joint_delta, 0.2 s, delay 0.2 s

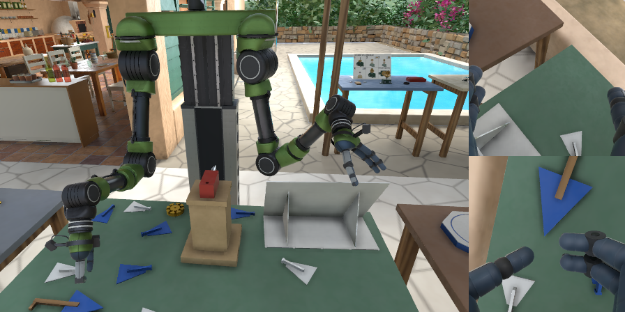R joints 3 14 95 13 -68 150, 631 -239 131, 10 -11 -99, -91 -41 -4, 24, tips 0 -21 130, 12 20 131, -12 19 131. L joints 65 5 138 57 -101 89, 380 563 360, 54 50 -68, 72 -69 6, 126, tips 0 75 145, 12 -74 147, -12 -74 147. Torso joints 615. Base. Camera 1176 265 797, -89 -11 -44, -11 99 -2

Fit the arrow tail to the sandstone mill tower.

R615551363488537583500t500500500i500500500m500500500 B500500500
